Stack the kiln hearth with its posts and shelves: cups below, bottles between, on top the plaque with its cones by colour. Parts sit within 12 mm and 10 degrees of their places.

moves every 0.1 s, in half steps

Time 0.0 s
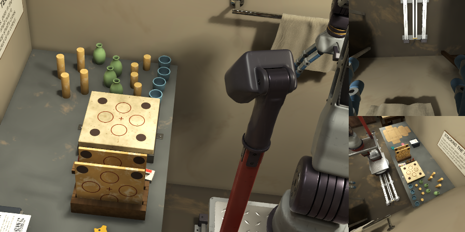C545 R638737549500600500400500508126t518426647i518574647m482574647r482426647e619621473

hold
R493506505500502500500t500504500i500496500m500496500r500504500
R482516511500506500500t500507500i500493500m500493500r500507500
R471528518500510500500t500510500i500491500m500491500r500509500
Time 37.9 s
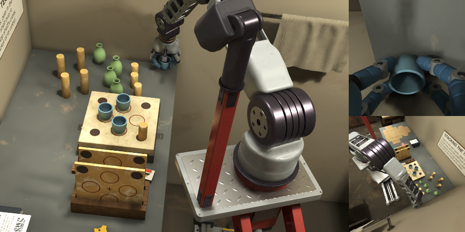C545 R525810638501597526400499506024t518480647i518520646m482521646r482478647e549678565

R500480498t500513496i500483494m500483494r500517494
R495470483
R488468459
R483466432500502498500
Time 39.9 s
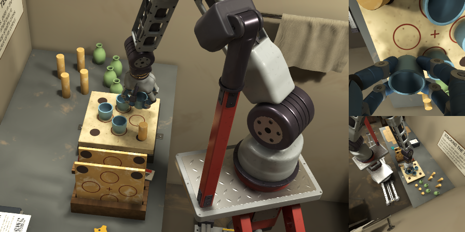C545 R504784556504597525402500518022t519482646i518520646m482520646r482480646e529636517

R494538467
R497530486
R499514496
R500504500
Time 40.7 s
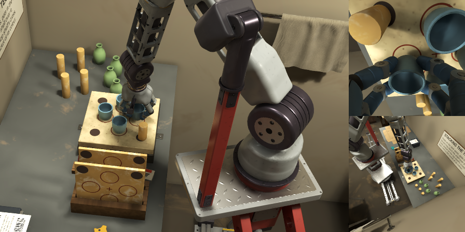C545 R503791549505597525402500518022t519482646i518520646m482520646r482480646e524640517

R498520500
R500518500t500511496i501484495m501485495r501515495
R502512500500502500500t500505498i500492498m500493498r500507498
R500506500t499500500i500500501m500500501r500501500
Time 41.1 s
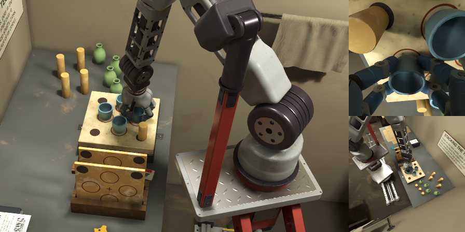C545 R503794550505597525402500519023t519482647i518520647m482521646r482479646e522643518

R500502500500502500500t500499500i500501500m500501500r500499500
R500500500
Rt500499500i500501499m500500499r500499500
Rt500498500m500501500r500499500
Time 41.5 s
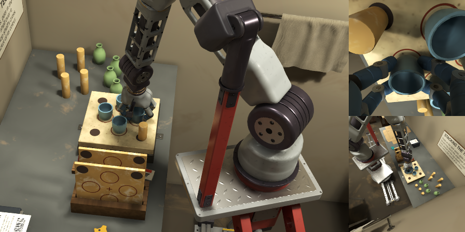C545 R503794550505597525402500520026t519480647i518522646m482523646r482477646e522643518

Rt500494500i500505500m500505500r500495500
Rt500489500i500509500m500510500r500491500
Rt500492500i500507500m500508500
Rm500503500r500496500
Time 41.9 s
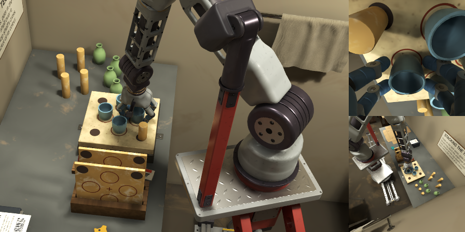C545 R503794550505597525402500520043t519470647i518529646m482531647r482469647e522643518

R500492500r500499500
R500478500r500501500
R498460502
R500446510
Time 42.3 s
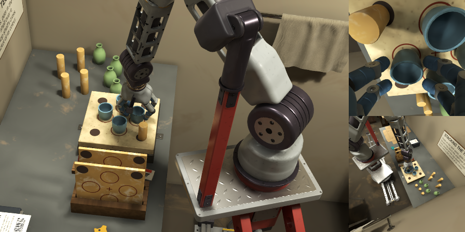C545 R503790550505597525402500520044t519470647i518530646m482530647r482470647e524640517

R499446529498504500500
R498460557494508501500
R497482582492510503500t500503500i500497500m500497500r500503500
R496500598492510503500t500504499i500496499m500496499r500504499
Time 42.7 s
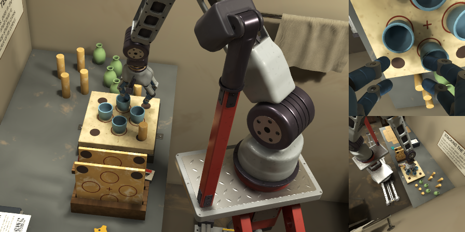C545 R502782560505598521403499524043t519470647i518530646m482530647r482470647e531636520

R495514607492510503500t500501500i500499500m500499500r500501500
R496522609491512504500t500501500i500499500m500498500r500501500
R496524609491512504500t500505499i500493499m500492499r500507499
R495524607491512504500t500501500i500499500m500499500r500501500
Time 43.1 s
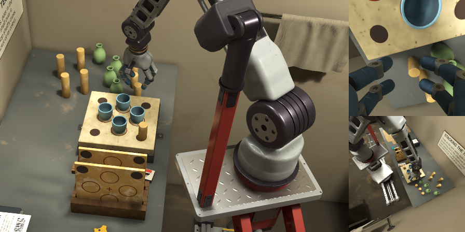C545 R501785581504599514405499532036t519474646i518526646m482526646r482474646e533644533

R495524607492510503500
R497526606492510503500i500503501
R495526607492512503500
R497526606491512504500
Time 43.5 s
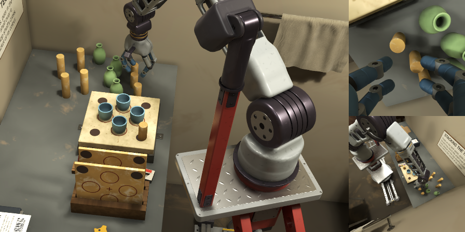C545 R500791606502600507409499541037t519473646i518527647m482526646r482474646e535658547

R496526602492512503500
R498528598492510503500
R495526584494508503500
R497524562496506503500
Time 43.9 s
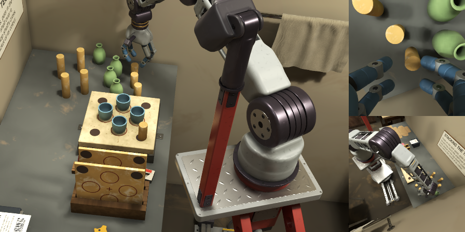C545 R500797624501600501411500546037t519473647i518527647m482526646r482474646e537675558

R498518535498504502500
R501510516
hold
hold
hold
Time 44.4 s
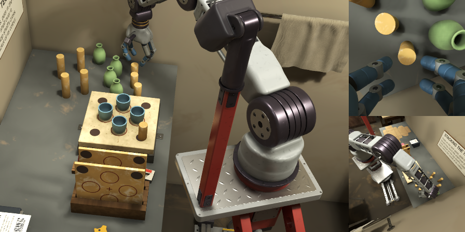C545 R500798627500600500412500548037t519473647i518527647m482526646r482474646e538681560

hold
R498516498
R498532498500502498500t500502500i500498500m500499500r500501500
R498542498t500505500i500495500m500496500r500504500
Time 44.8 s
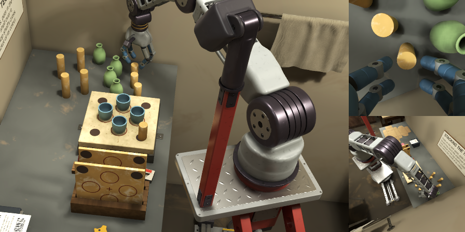C545 R499803627501600500412500548035t519474646i518526647m482526646r482474646e537683560

R500538500
R500524502t500505500i500495500m500496500r500504500
Rt500504500i500495500m500496500r500504500
R500500500m500496500r500504500
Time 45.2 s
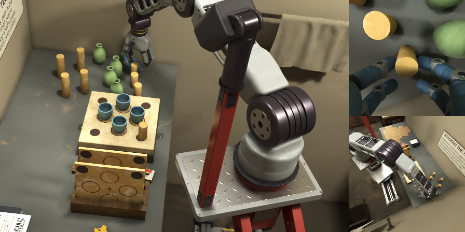C545 R499807627501600500412500548026t519479647i518521647m482521646r482478646e537687561

Rt500505498i500492497m500494498r500506498
R500498500t500510496i500485494m500487495r500513495
R500482500t500514494i500480491m500483493r500517493
R500460498i500481492
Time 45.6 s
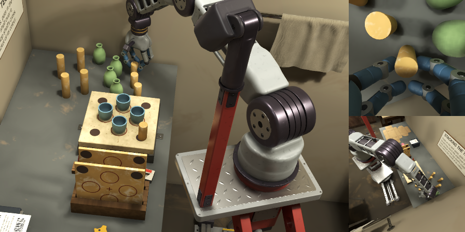C545 R499806627501600500412500548022t519481646i518519646m482509642r482491642e537686561

R497430492t500515494i500479492m500491497r500509497
R491412483m500494498r500506498
R481406463t500514495i500480493m500496499r500504499
R473416440t500513496i500482494m500498499r500502499
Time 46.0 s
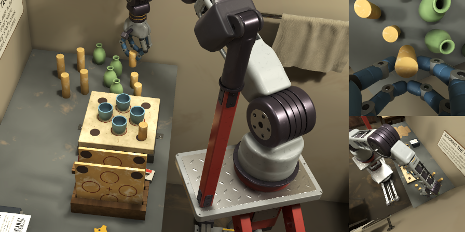C545 R497788622500600501412500548022t519481646i518519646m482506642r482494642e537673556

R462440417498498500500t500511497i500484495m500499500r500500501
R456462406t500509497i500486496m500502501r500498501
R453484399t500507498i500489497m500505502r500496502
R453492397t500505498i500492497m500506502r500494502
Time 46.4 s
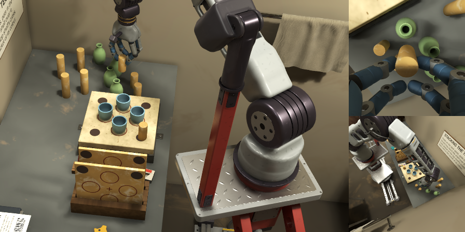C545 R488781602500600500412500547023t519481647i518520647m482509643r482491643e533659546

R452500395t500504498i500494498m500507502r500493502
R453504397t500503499i500495499m500506502r500494502
R453510401t500505499i500493498m500502501r500497501
R457518410t500508498i500488497m500496499r500504499
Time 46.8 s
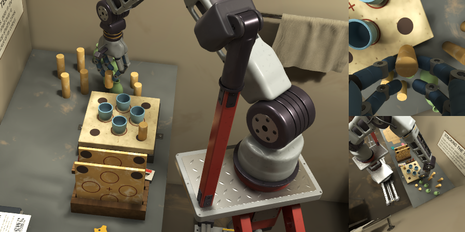C545 R479782584500600500412500548024t519480647i518520647m482515645r482485645e526653535

R470526434t500511496i500484494m500491496r500509496
R483528460t500510496i500486495m500493497r500507497
R495520485t500508497i500489496m500499500r500501500
R497508494498500502500t500506498i500491497m500505502r500495502
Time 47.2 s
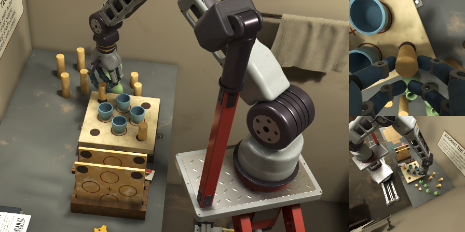C545 R475787574500600500412500548023t519481646i518520647m482509643r482491643e522654532

Rt500505499i500493498m500506503r500494503
Rt500504499i500494498m500506502r500494502
Rt500504499i500495498
R498506500t500504499i500496499m500503501r500497501
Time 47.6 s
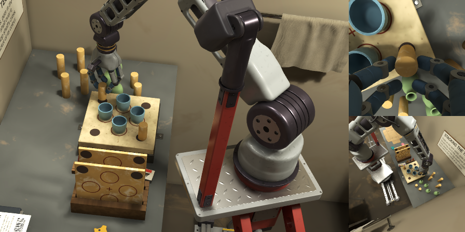C545 R475787574500600499412500548024t519480647i518520647m482515645r482485645e522654532

R496514499i500495499
R498518498t500506498i500492498m500499500r500502500
R500516498t500504498i500494498r500502499
Rt500501500i500498500m500499500r500501500
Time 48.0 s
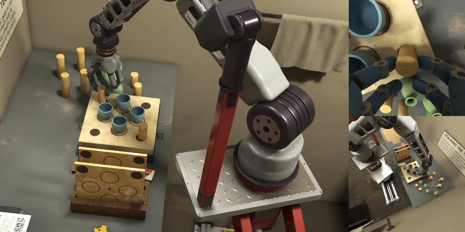C545 R475790574500600499412500548024t519481647i518521647m482515645r482485645e521656532

R498502500500502500500t500499500i500501500m500501500r500498500
Rt500499500m500502500
Rt500499500i500501500r500497500
R502500500t500499500i500501500m500502500
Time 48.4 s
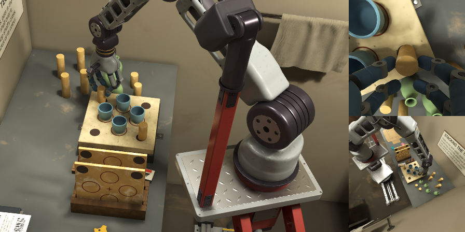C545 R474790574500600499412500548027t519479647i518522647m482516645r482483645e521656533

Rt500497500i500503500m500504500r500496500
Rt500495500i500505500m500507501r500493501
Rm500507501r500493501
Ri500502500m500506501
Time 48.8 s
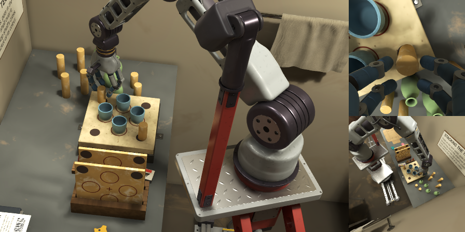C545 R475790574500600499412500548036t519474647i518526647m482523646r482476646e521656533

R500498500i500500499
R500484500r500498500
R500470502
R503468508
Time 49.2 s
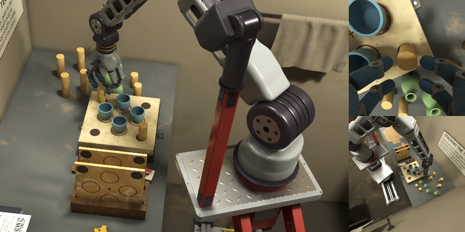C545 R475786574500600499412500548036t519474647i518526646m482525646r482474646e522654532

R511480518
R526496540
R540510562t500499499i500501500m500502500r500499500
R553522580
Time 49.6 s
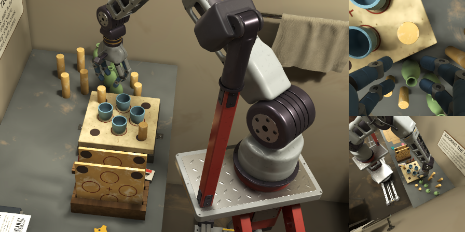C545 R481786584500600499412500548037t519473646i518526646m482526646r482474646e525654535

R557528589502498500500t500499500m500501500
R559534591
R557534591
R557534587
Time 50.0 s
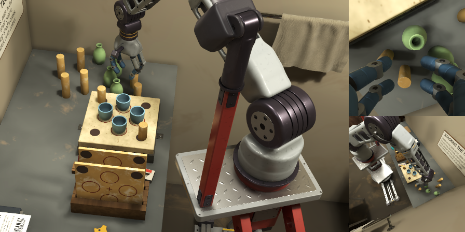C545 R492792602500600500412500548038t519473647i518527646m482527647r482473646e532662547

R551536580
R539532560
R526524540
R511512518
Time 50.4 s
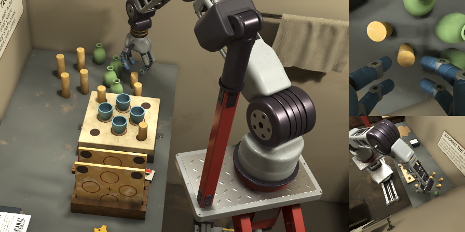C545 R499798613500600500412500547038t519473647i518527646m482527647r482473646e536670555

hold
hold
R498500500
R500504500
R500516500
